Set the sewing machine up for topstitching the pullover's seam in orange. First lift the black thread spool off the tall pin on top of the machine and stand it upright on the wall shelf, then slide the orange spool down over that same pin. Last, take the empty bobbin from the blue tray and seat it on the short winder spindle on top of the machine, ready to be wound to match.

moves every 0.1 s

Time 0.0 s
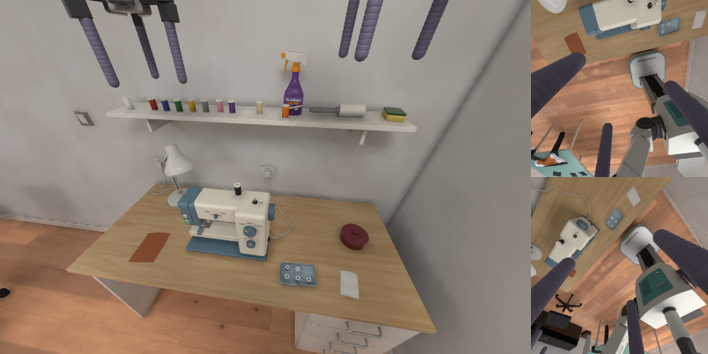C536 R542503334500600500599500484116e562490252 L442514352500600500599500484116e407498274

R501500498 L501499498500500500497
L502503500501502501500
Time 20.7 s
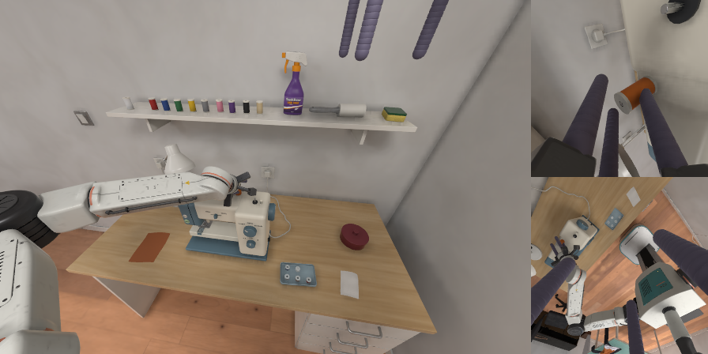C536 R542503334500600500599500484116e561490251 L472615397513562577490579439048e375569307

L500480487
L503473481499499500500
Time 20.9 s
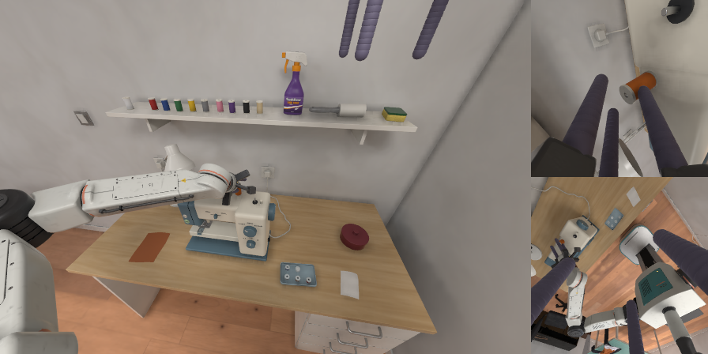C536 R542503333500600500599500484116e561490251 L472610393513562578490579439048e374567305

L509472477497497499500
L520483481494493498500e518486515
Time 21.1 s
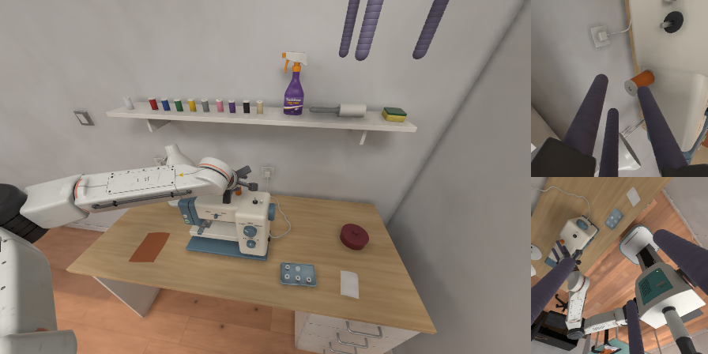C536 R542502333500600500599500484116e562490252 L475604389512564576493577437048e375563305

L529498487491489497497
L535507490489487496500
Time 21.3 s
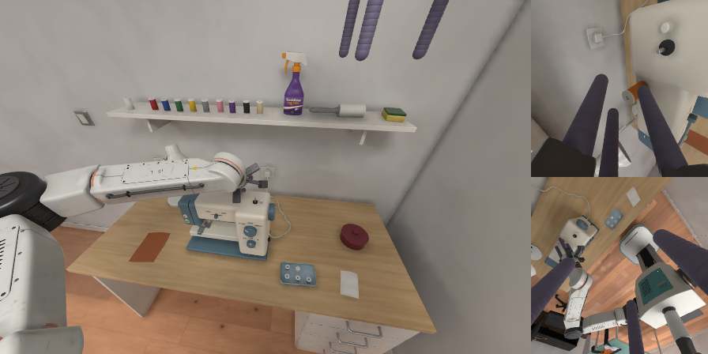C536 R542503334500600500599500484116e562490252 L482605387507569572502572431048e382560311

L536509490488486495500
L536509488488487495500e544485524
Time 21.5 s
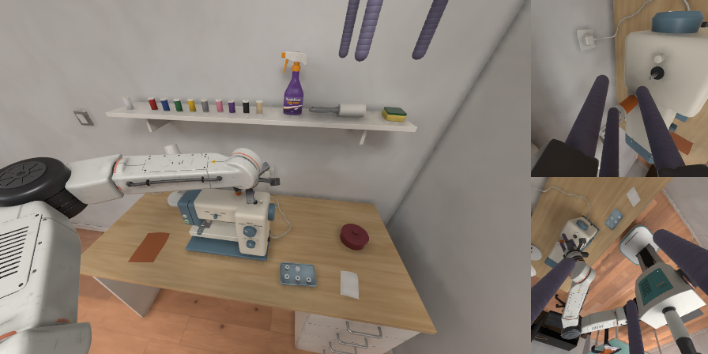C536 R542503334500600500599500484116e561490251 L489608384502575566512565425045e391556316

L536509488489487496496e544489522
L535509488489487496500e544491519
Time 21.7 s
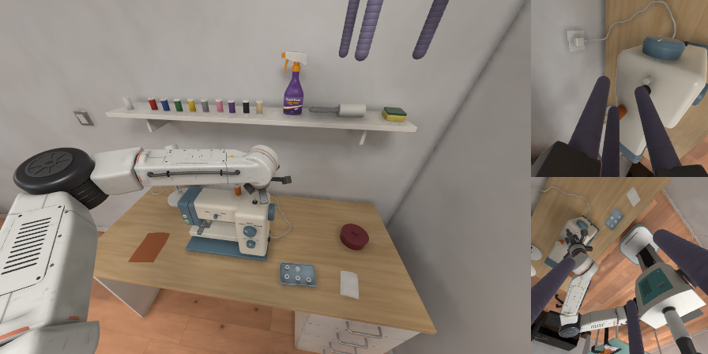C536 R542503333500600500599500484116e561490251 L497610382498581559522558421041e401553321

L535510489489487495500e542491515
L533512489489487495500e540495513
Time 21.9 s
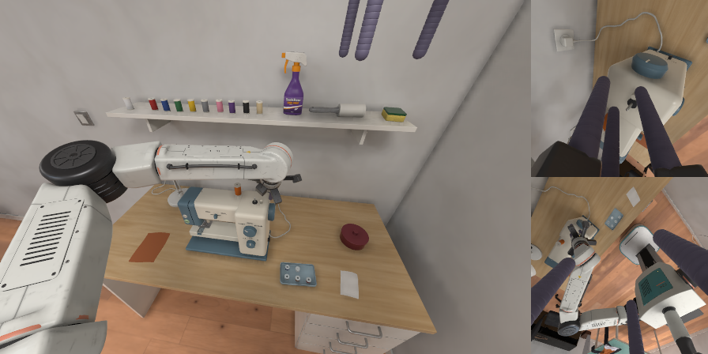C536 R542503333500600500599500484116e561490251 L505613380495586551532550420041e410551324

L531513489489487495497e537498511
L529515488488487495500e534501509
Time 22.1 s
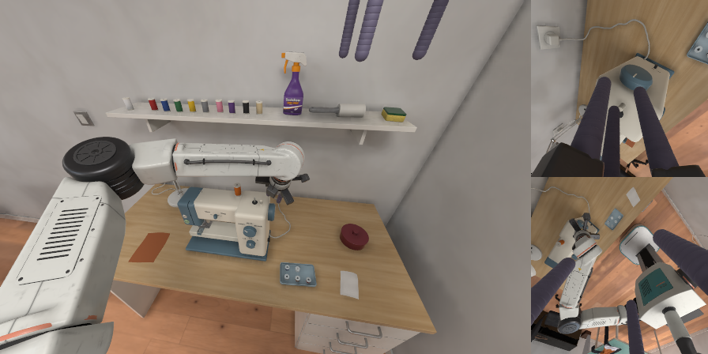C536 R542503333500600500599500484116e561490251 L513617376493591541544539419038e422550327

L527517487489488495500e531504508
L524519487489488495500e527508507
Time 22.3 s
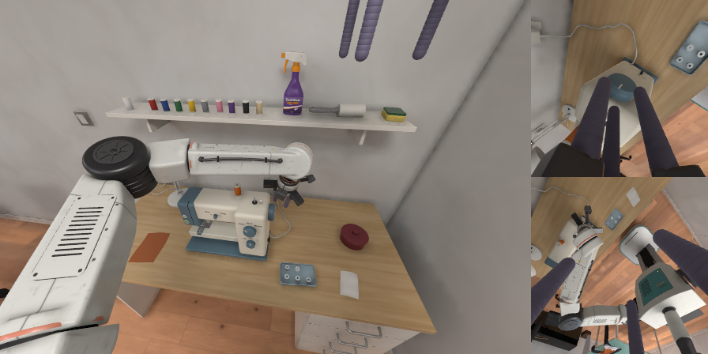C536 R542503333500600500599500484116e561490251 L517620374493594534551533420038e425550328

L523522486490488495497e525512507
L524530483491490496500
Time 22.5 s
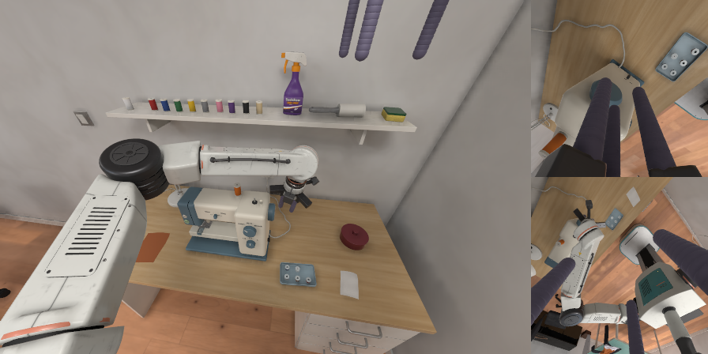C536 R542503333500600500599500484116e561490251 L522626371493596526559525423035e431552329

L523538480493492496500
L519543479494493497500e516522506
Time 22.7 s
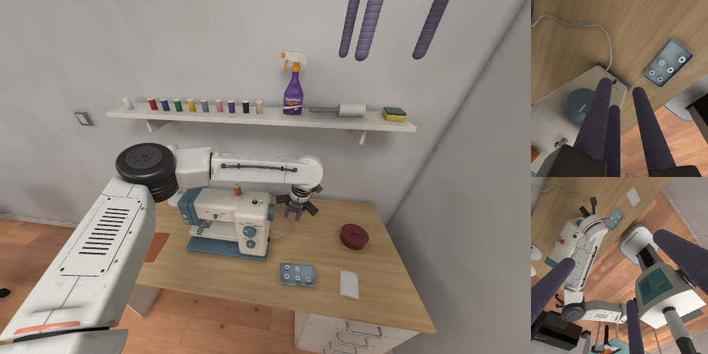C536 R542503333500600500599500484116e561490251 L527635367494598521564520426035e436555330

L515545479494493497500e512527506
L510546479494493497500e508527505
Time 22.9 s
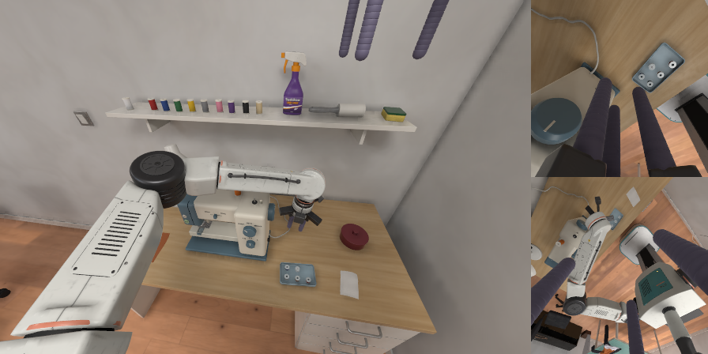C536 R542503333500600500599500484116e561490251 L530646362495599516568515429035e439561331

L507547479495493497497e505527504
L506547479495494497500e507531504
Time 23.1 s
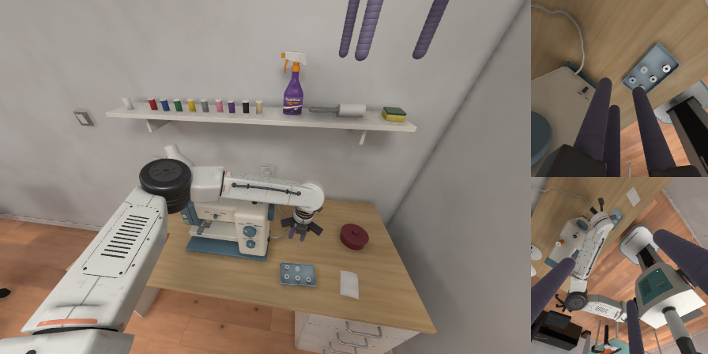C536 R542503333500600500599500484116e561490251 L531657358496599511572511432035e440566332

L506546479494494497500e506531503
L506546479494494497500e506530501
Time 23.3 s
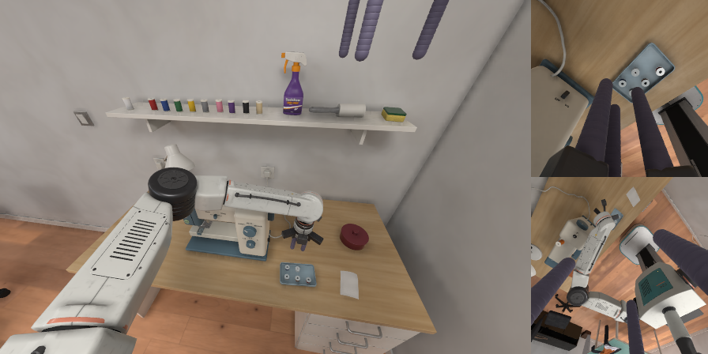C536 R542503333500600500599500484116e561490251 L533667353497600506576506435032e442573333

L506544481495494497500e506529500
L504535484496495498500e506525500
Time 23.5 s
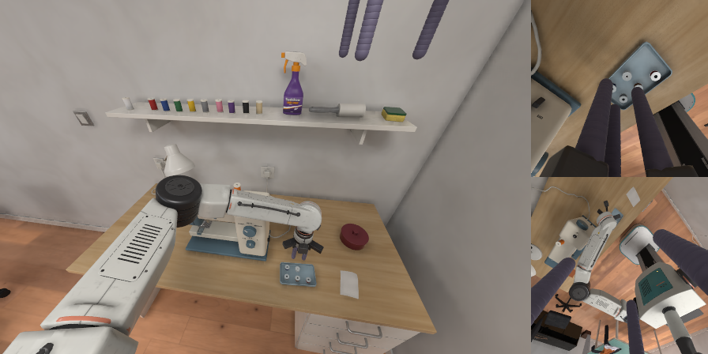C536 R542503333500600500599500484116e561490251 L534677349499600502579502438032e443579333

L503524488497496498500e502519499
L502515492
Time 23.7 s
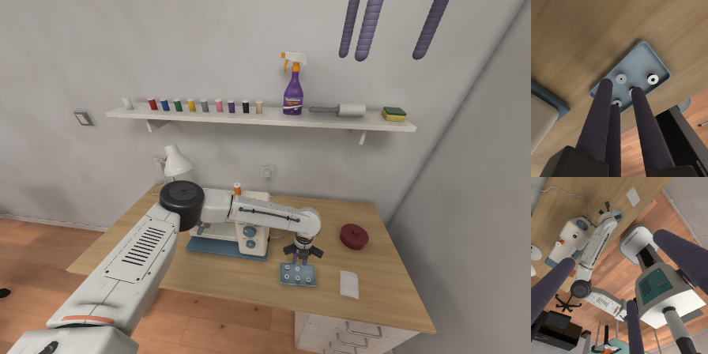C536 R542503333500600500599500484116e561490251 L535682347500600500580500440032e444584333

L500506497
L500502498500500500500
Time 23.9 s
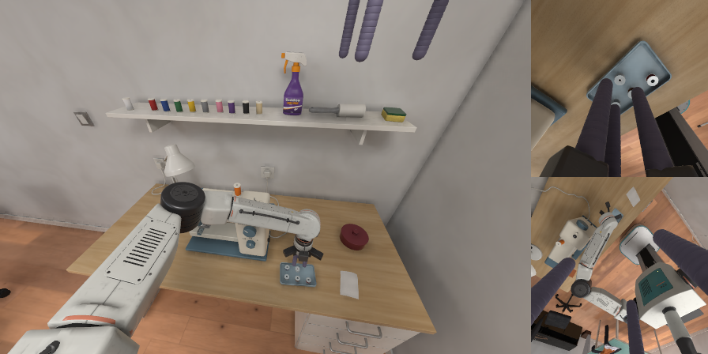C536 R542503333500600500599500484116e561490251 L535683347500600500580500440032e444584333

hold
hold
hold
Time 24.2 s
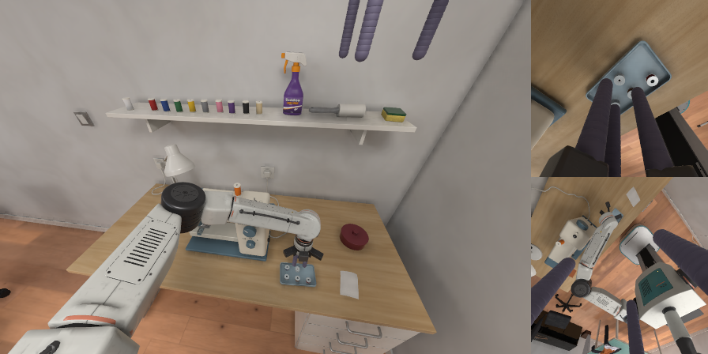C536 R542503333500600500599500484116e561490251 L535683347500600500580500440032e444584333

hold
hold
L498498500
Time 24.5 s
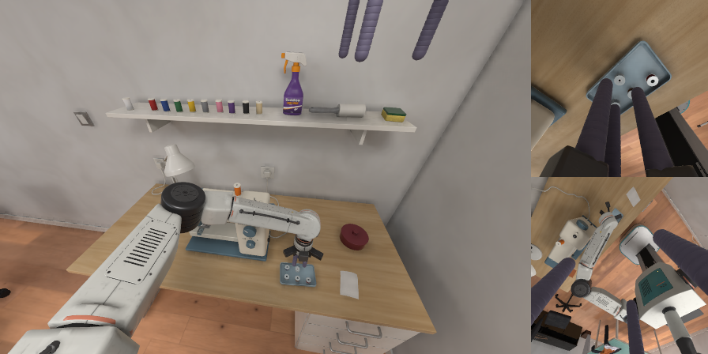C536 R542503333500600500599500484116e561490251 L535683347500600500580500440032e444584333

hold
hold
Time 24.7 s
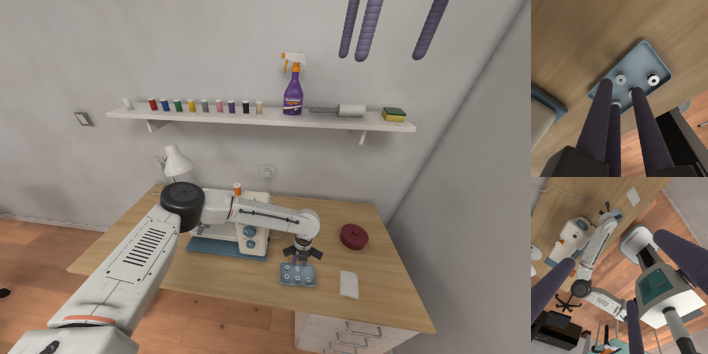C536 R542503333500600500599500484116e561490251 L534683347500600500580500440032e444584333

L499500499
hold
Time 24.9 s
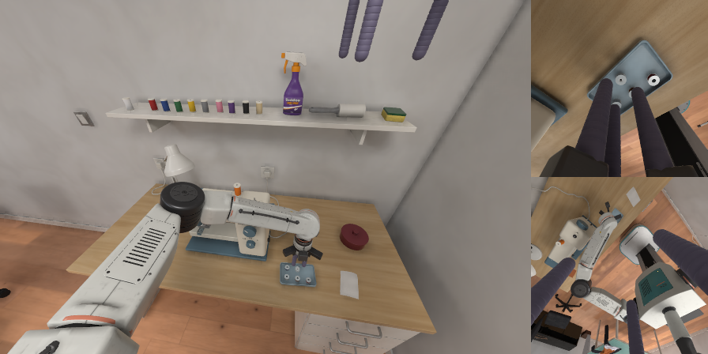C536 R542503333500600500599500484116e561490251 L534683347500600500580500440032e444584333

L500501499500499500495
L500509498500496500500
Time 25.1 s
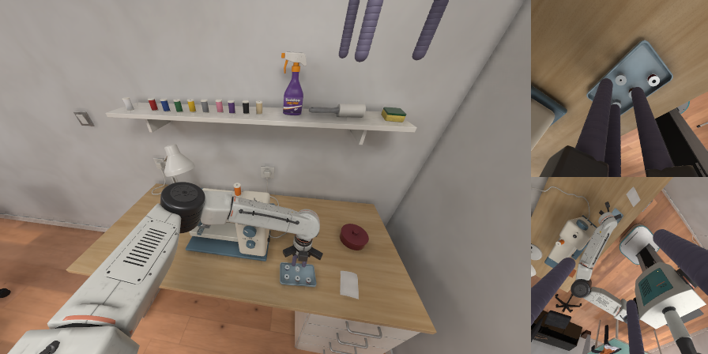C536 R542503333500600500599500484116e561490251 L534685347500600500582500443027e444585333

L500518498500494500493
L501521498500493500500e504517498
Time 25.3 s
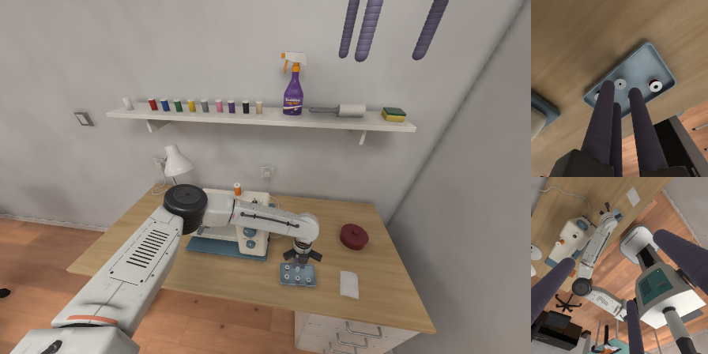C536 R542503333500600500599500484116e561490251 L535688347500600500584500446025e445586333

L500520499500494500500
L499516499
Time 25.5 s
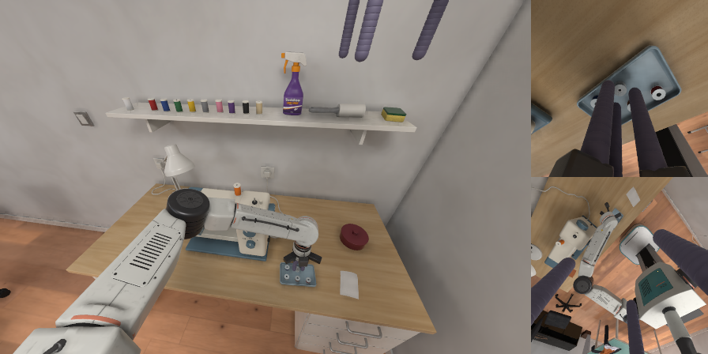C536 R542503333500600500599500484116e561490251 L534693347500600499586500449025e446590332

L500512499
L500508499
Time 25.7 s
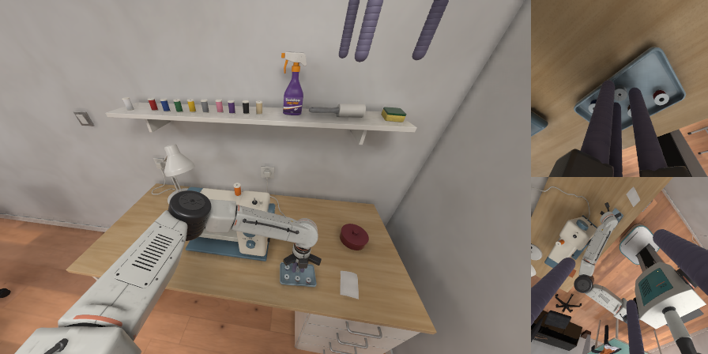C536 R542503333500600500599500484116e561490251 L535696347500600500586500449025e446591332

L500505499
hold
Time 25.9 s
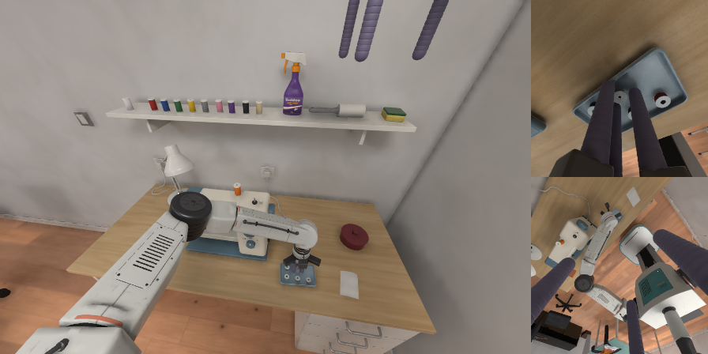C536 R542503333500600500599500484116e561490251 L535697347500600500586500449025e447592332

hold
hold
L499499499500500500475
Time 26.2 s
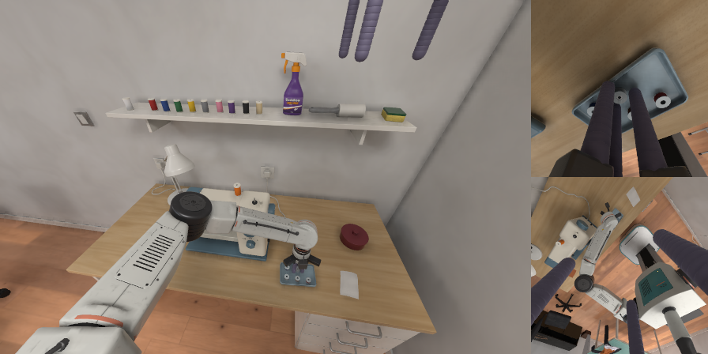C536 R542503333500600500599500484116e561490251 L535697347500600500586500449025e447592332

hold
hold
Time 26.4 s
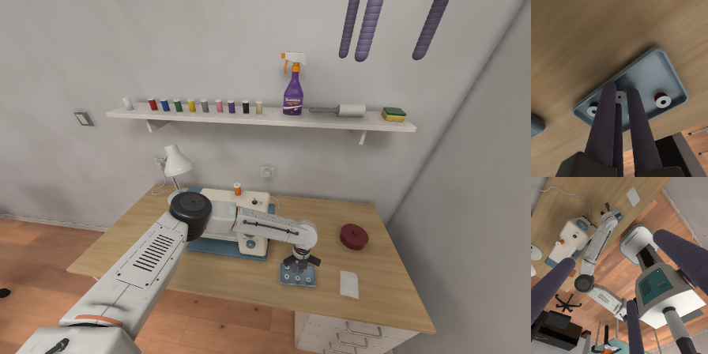C536 R542503333500600500599500484116e561490251 L535697347500600500586500449019e447592332

hold
L500493499
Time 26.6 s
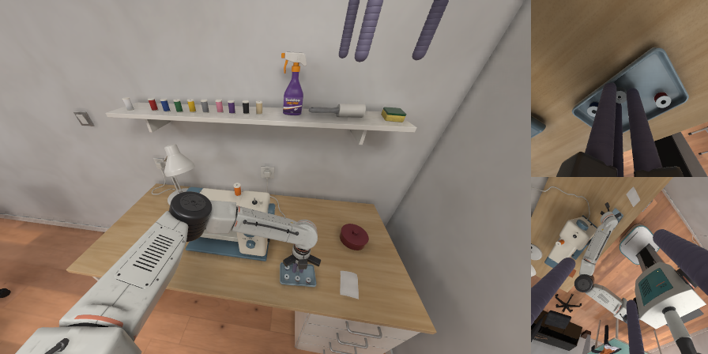C536 R542503333500600500599500484116e561490251 L535697347500600500586500449019e447592332

L500483499
L499472500e494487502
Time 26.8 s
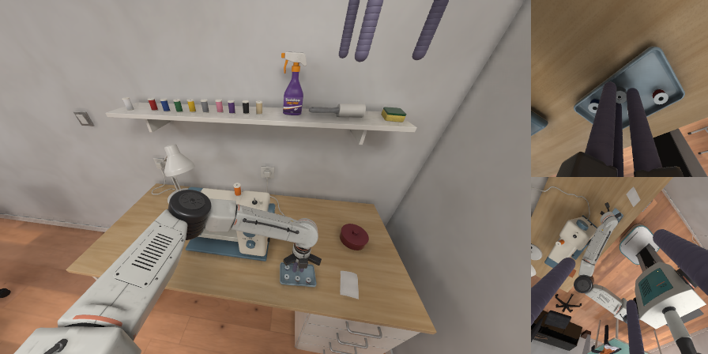C536 R542503333500600500599500484116e561490251 L535693346500600500586500449019e446589332

L497462501500499500500e490482502
L495455503500498500500e489475502
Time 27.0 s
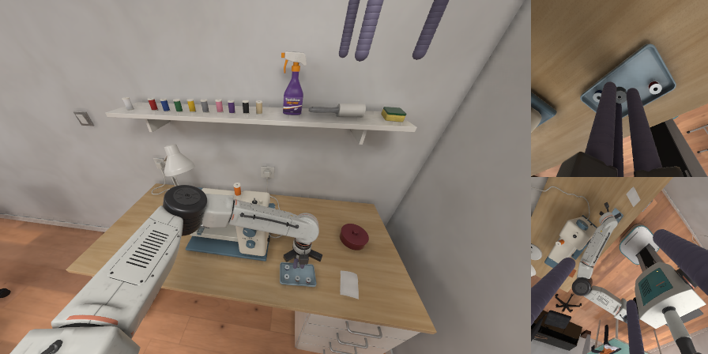C536 R542503333500600500599500484116e561490251 L534683347500600500587500450019e442582333

L492451505500497500500e488471502
L490449505500496500500e488471500
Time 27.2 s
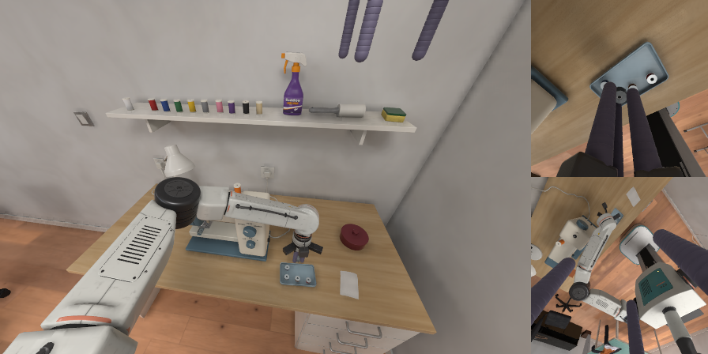C536 R542503333500600500599500484116e561490251 L533675348500600500588500452019e441579333

L489448506500496500500e488471499
L488448507499495501500e488469497
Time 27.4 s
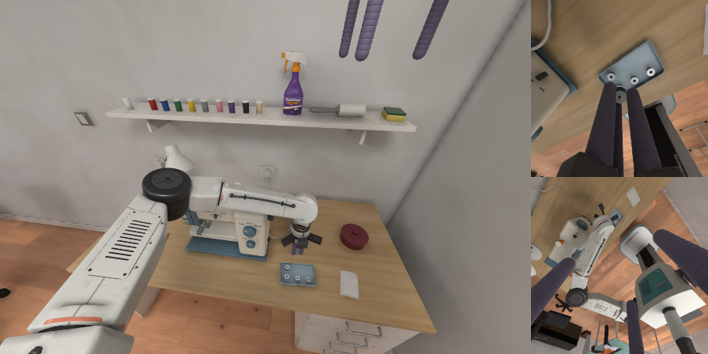C536 R542503333500600500599500484116e561490251 L530663350501600501589500454019e437571333

L488448507499495501500e489470496
L489449507500496500500e488473495
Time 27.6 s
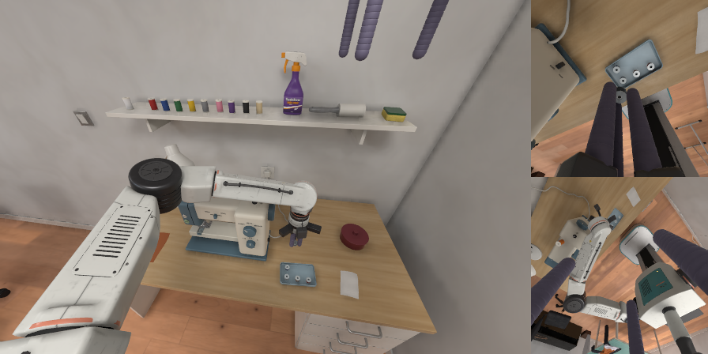C536 R542503333500600500599500484116e561490251 L528652351500600500591500458019e434564332

L489449506500496500500e490473494
L488449507499495501500e492473493
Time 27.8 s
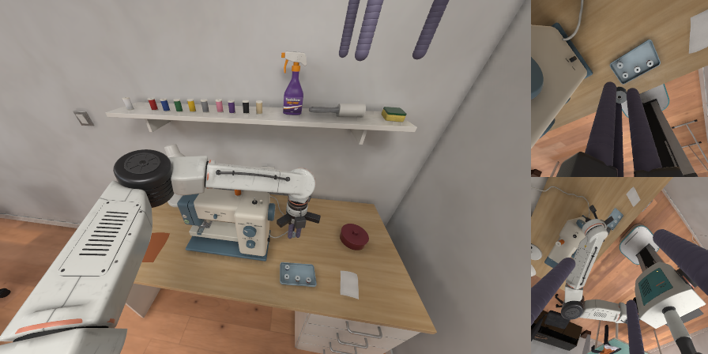C536 R542503333500600500599500484116e561490251 L525640353501600501592500461019e431558330

L489448507499496501500e493474492
L486450509500496500500e491476492
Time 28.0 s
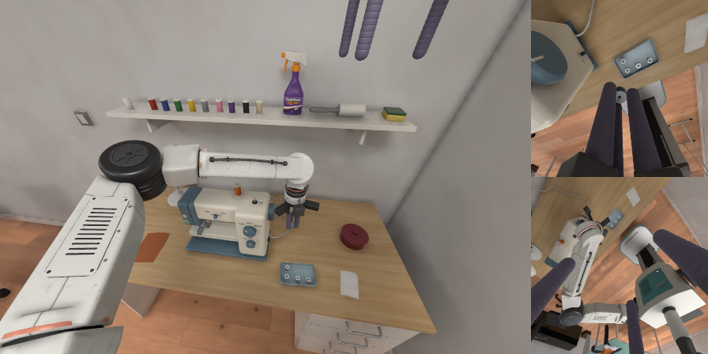C536 R542502333500600500599500484116e561490251 L523629355500600500593500464019e429551329

L481453512500495500500e489478491
L474460517500494501500e486482491
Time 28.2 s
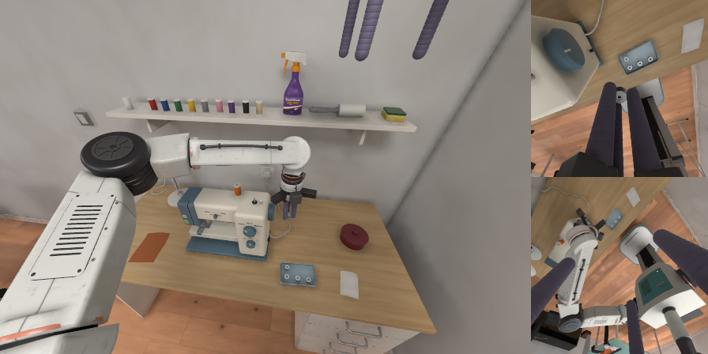C536 R542503333500600500599500484116e561490251 L519619358501600500595499467019e426546326

L467470522500493501500e482491493
L461481525500493500500e478497494
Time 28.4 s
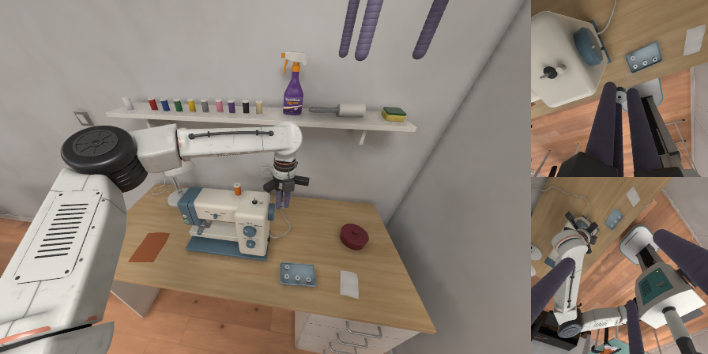C536 R542503333500600500599500484116e561490251 L512612363500600500596500473019e421544325

L458490528500494500500e477502495
L459497528500494500500e480506497
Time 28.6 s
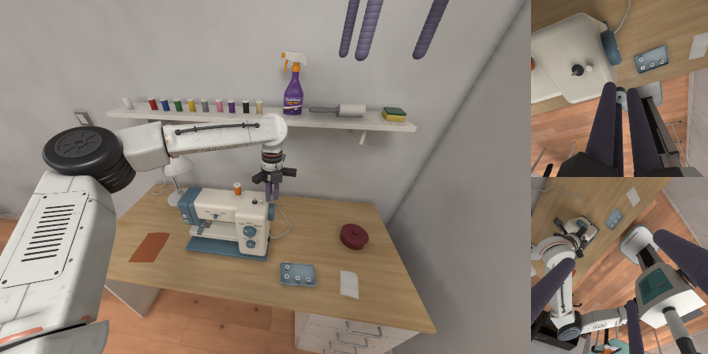C536 R542503333500600500599500484116e561490251 L503609369501600500597499477019e416544323

L462501525500494501500e483508497
L470505519500496501500e488509499
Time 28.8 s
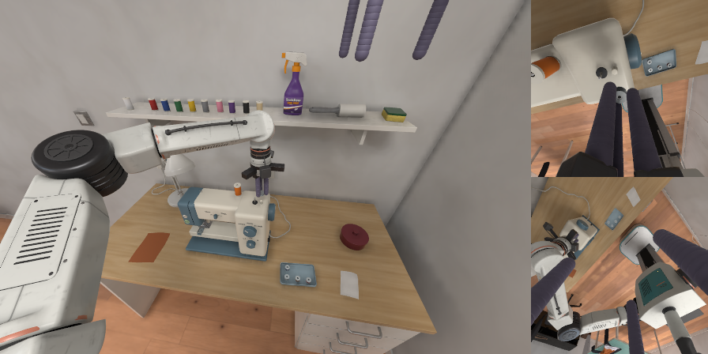C536 R542503333500600500599500484116e561490251 L495610375500600500598499482019e411545322

L482511511501498501500
L492512504501499501500
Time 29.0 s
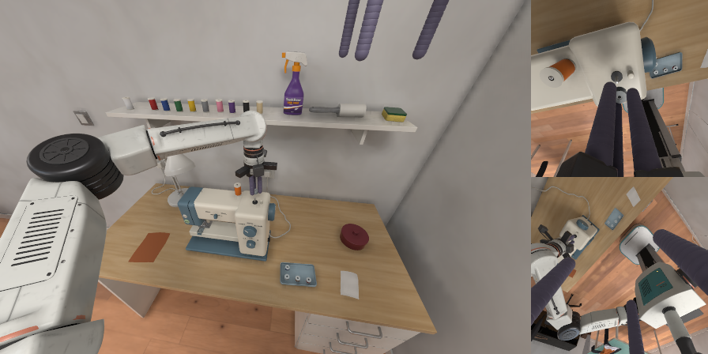C536 R542503333500600500599500484116e562490251 L490612378500600500599500483019e409547322

L499509500
L501504499
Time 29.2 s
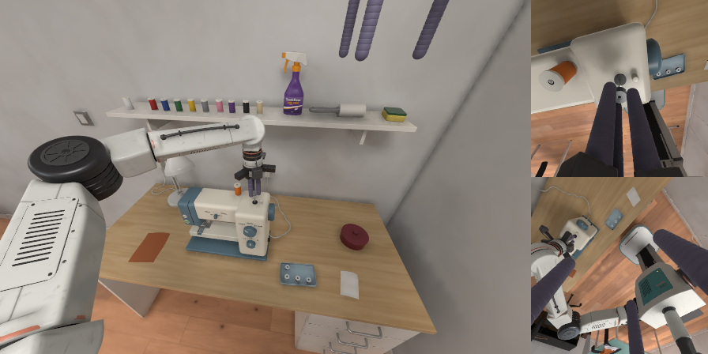C536 R542503333500600500599500484116e561490251 L489615379500600500599500484019e409548322

hold
hold
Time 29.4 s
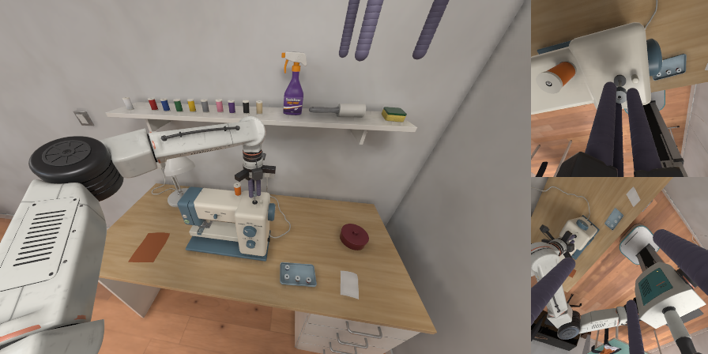C536 R542503333500600500599500484116e561490251 L489615379500600500599500484019e409548323

hold
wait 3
L502499498
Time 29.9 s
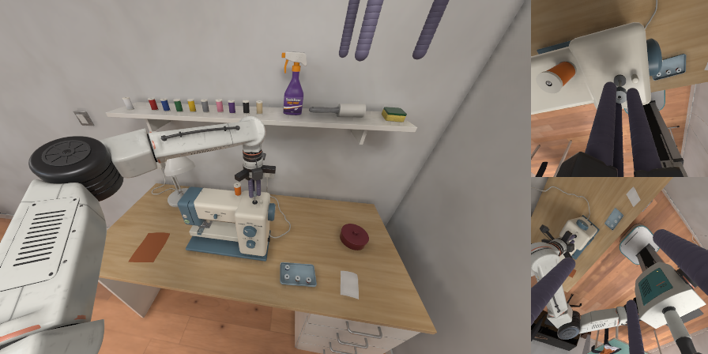C536 R542503333500600500599500484116e561490251 L489615379500600500599500484019e409548323

hold
hold
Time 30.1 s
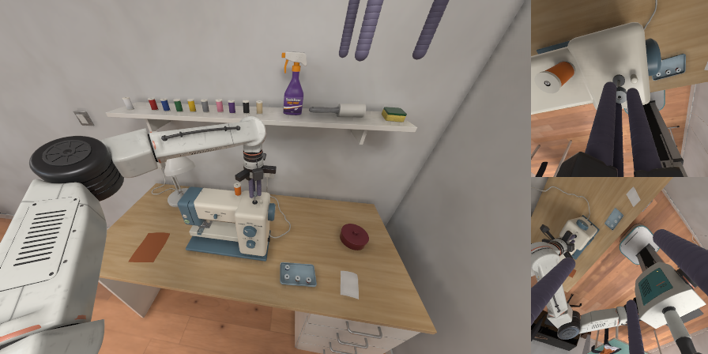C536 R542503333500600500599500484116e561490251 L490615379500600500599500484019e409548323

hold
L500504499
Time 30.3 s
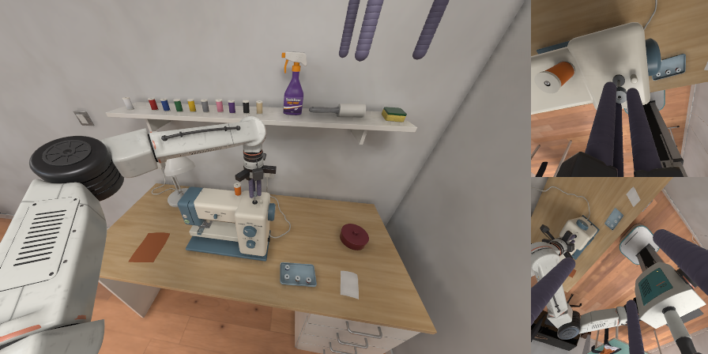C536 R542503333500600500599500484116e561490251 L490615379500600500599500484019e409548323

L499509500
L500510500
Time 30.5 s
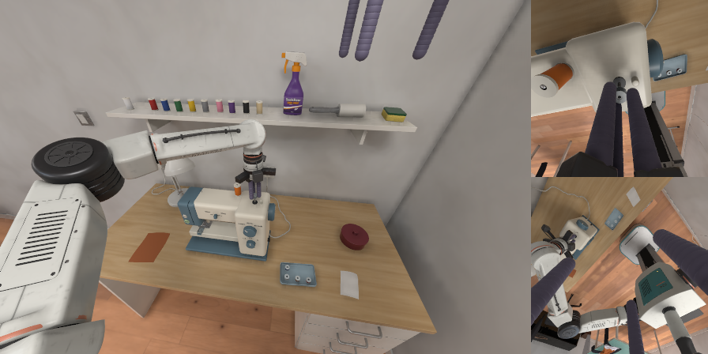C536 R542503333500600500599500484116e561490251 L489618379500600500599500484019e409549323

L500508499
L500508498e500509503
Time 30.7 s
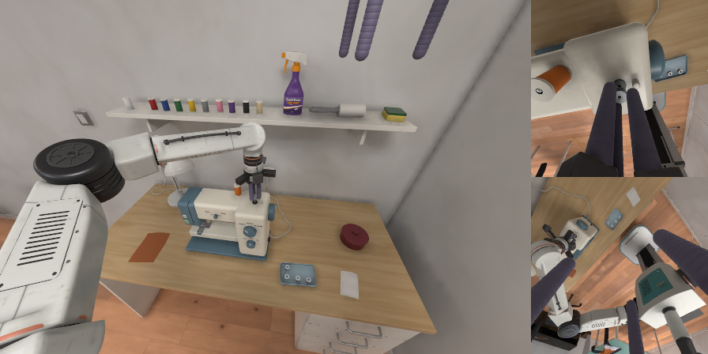C536 R542503333500600500599500484116e561490251 L490619379500600500599500484019e409549323

L500509498
L500512499
